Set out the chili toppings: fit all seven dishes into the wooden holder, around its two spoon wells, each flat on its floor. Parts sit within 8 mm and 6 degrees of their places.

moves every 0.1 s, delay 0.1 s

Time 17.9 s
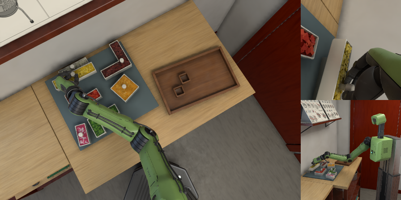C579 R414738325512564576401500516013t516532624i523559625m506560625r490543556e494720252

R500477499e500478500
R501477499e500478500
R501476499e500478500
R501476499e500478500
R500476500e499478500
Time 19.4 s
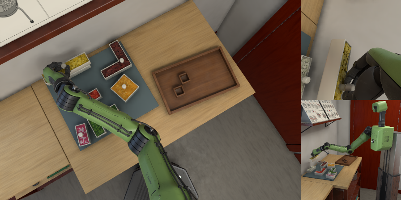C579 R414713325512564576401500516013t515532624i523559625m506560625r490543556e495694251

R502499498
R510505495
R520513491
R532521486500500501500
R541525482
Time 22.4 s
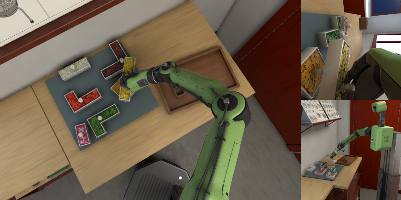C579 R480731320449566555426498433013t515532624i524559625m506560625r490543556e556652270

R503499500 B500500437
B501500430
B501500425
B501500422
B501500421
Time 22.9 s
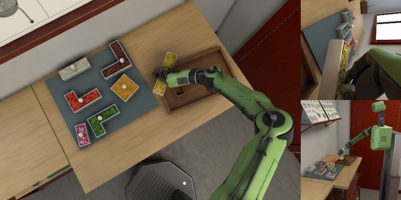C579 R529731324466566567410498456013t514532624i524559625m506560625r490543556e590652254

R501499499 B501500424
B501500430
B501500437
B501500446
R498499500 B501500455
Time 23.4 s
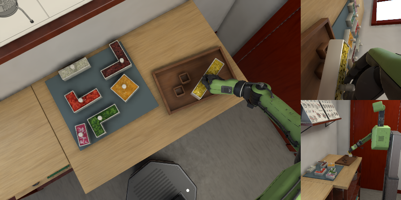C579 R572731316483566573402498479013t514532624i524559625m506560625r490543556e614652233

R498499500 B501500467
B501500480
R498499500
R497499500t501515495m500492496
hold
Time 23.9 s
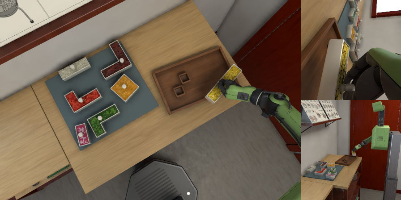C579 R583731312488566574401498486012t514532624i524559625m506560625r490543556e619652226

hold
hold
R496500505499507498500
R491501510497514496500
R488504509496520495500
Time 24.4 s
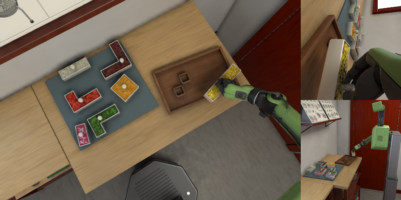C579 R581731314497568573400500495012t515532624i524559625m506560625r490543556e618651227

R490509503497523497500
R496518496501523500500
R502527493505519501500
R502530492506511501500t501515495i498492497m500494498
R497525494505505501500
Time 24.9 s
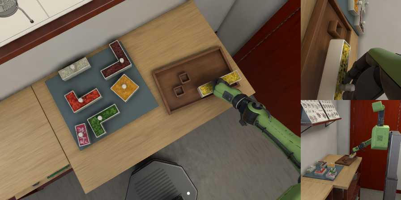C579 R580741313523567571404502529012t515532624i524559625m506560625r490543556e618662221

R496514497
R497505500501500500500
R499500500
hold
hold
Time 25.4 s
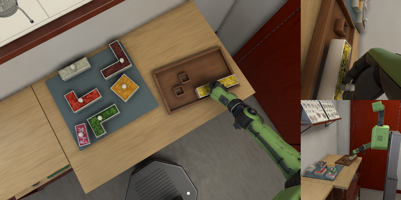C579 R579746312524564573405500531013t515532624i524559625m506560625r490543556e615673215

hold
B500500503
B500500510
B500500515
B500500512
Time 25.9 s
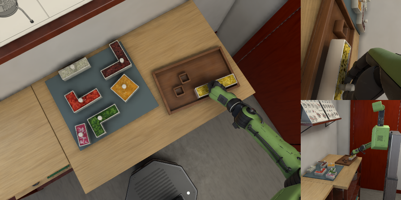C579 R577746313522564573404500529013t515532624i524559625m506560625r490543556e615673216

hold
hold
hold
R510499498498501498500
R518499497496501496500
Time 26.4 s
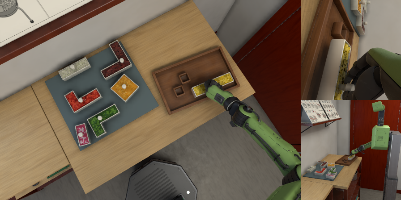C579 R576746314522565573404501528013t516532624i524559625m506560625r490543556e614672219

R514499497497501497500
R505499499
hold
hold
R499499499
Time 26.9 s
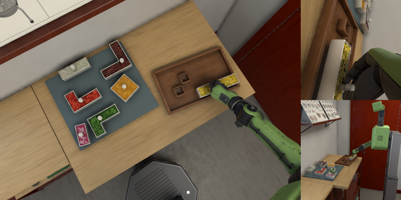C579 R580746313525566571404505529013t516532624i524559625m506560625r490543556e615668220

hold
R499500499
R498500499501500500500
R498502499502500500500
R499506499
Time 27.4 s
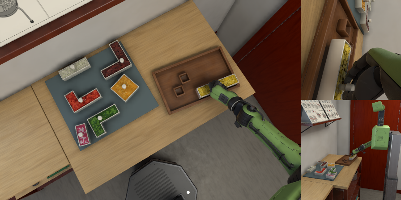C579 R579746313525566571404504529013t516532624i524559625m506560625r490543556e615670219

R500509498502500501500
R502510498502500501500
R503508498502500500500
R503506498
R502505498501500500500
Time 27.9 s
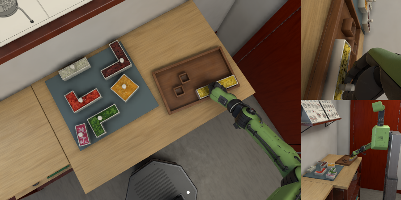C579 R580751312524564573404503529013t516532624i524559625m506560625r490543556e613675216

R500505499501500500500
R499503500502500500500
hold
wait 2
Rt500507498i499496499m500496499
R500499500500500500500t500499500i500499500m500499500
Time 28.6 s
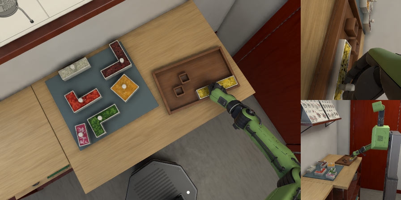C579 R580753312524563574404503529013t515532624i524559625m506560625r490543556e612678215

Rt500498500i500501500m500501500
R500498499t500498500i500503500m500503500
R500498499t500497500i500504500m500504500
R500496500499500500500t500493500i500510500m500509500r500499502
R498485503497501499500t500490500i500512499m500511499r500499505
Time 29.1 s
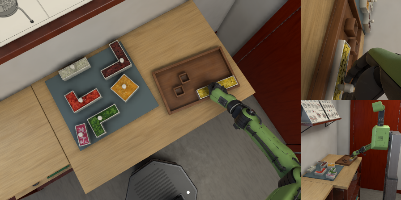C579 R581752312524563573404503529023t515527624i524565626m506566626r490543556e613676216

R493474505496504498500r500499505
R481474506497509500500i500505500m500505500r500499505
R471481504499513503500r500499505
R470492500500514504500r500499504
R476500497500512503500r500499503
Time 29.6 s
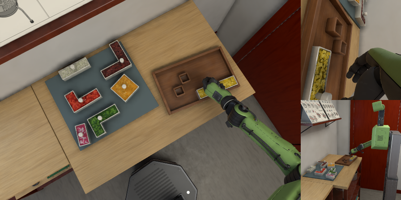C579 R572742314533567567409502542041t515519624i524575625m506575625r490541564e614671219

R487502497
R496501499500502501500
hold
R500500501500500500500
hold
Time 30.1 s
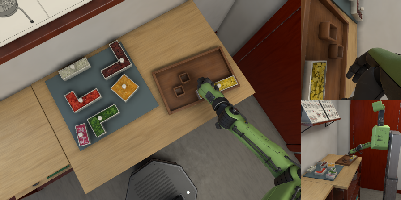C579 R568743313537567564413501550041t515519624i524575625m506575625r490540566e610678217

R500500500 B500500502
B500500508
B500500520
B500500534
R498500500 B500500548
B500500559
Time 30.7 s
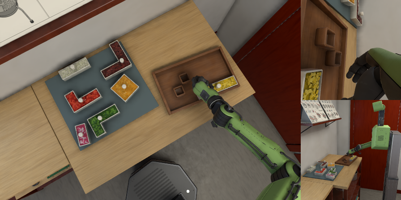C579 R557743316532567566410501543041t515519624i524575625m506575625r490540566e604678225

R498499500 B500500567
B500500573
B500500577
R499500499 B500500577
B500500573
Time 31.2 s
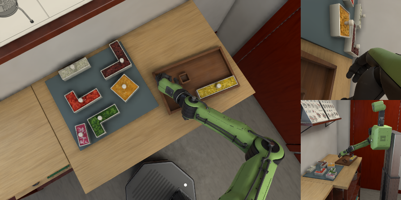C579 R517743320516567572402500522041t515519624i524575625m506575625r490540566e586678241

B500500568
B499500560
B499500549
R501500500 B500500537
R501500501 B500500523
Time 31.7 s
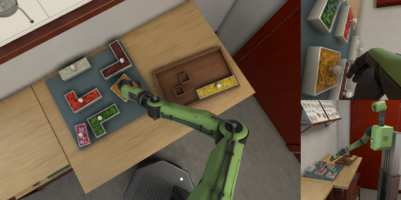C579 R477743315499567574400501498041t515519624i524575625m506575625r490540566e563679254

R501500501
hold
hold
hold
hold
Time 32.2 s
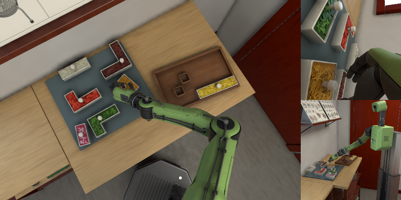C579 R471743313496567574400501494041t515519624i524575625m506575625r490540566e559678256

R499502500i500499500m500499500
R498512499t500505500i500495500m500495500
R497523498501500501500i500495500
R497525497i500495500m500495500
R498519499t500503500i500495500m500495500
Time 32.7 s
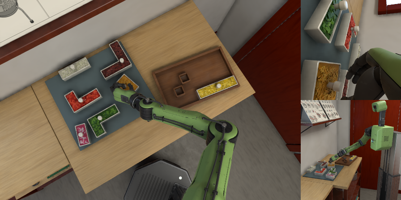C579 R470748313496567574400500494034t515522624i524571625m506571625r490540566e557684252

R499510500t500503500i500495500m500495500
Rt500503500i500495500m500495500
Rt499503500i500495500m500494500
Rt499504500i500495500m500495500
Rt500504500i500494500m500494500
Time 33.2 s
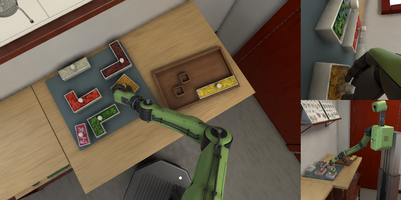C579 R470753313496567575400500494022t515526624i524563626m506563626r490540566e555689249

R500500499t500504500i500494500m500494500
Rt500499500i500494500m500494500
Ri500494500m500500499
Rt501508498i499497498m500496497
Rt502516496i498496497m500493496r500500497
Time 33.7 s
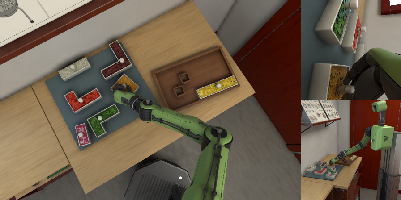C579 R470753313495567574400500494015t515527625i524556626m506558627r490540566e555689249

hold
Rt502513497i499495498r500500497
Rm499492497r500500497
Ri499494498
Rr500500497
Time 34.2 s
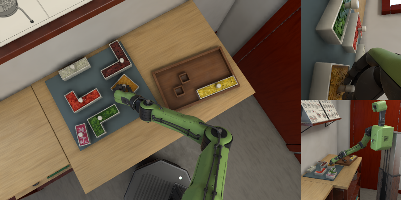C579 R470753313496567574400500494013t515530624i524557625m507559626r490540562e555689249

Rt502513496r500501497
hold
R500499500500501500500r500501497
R499494500
R498484499499502499500t502515496i498493498m499490496r500501498
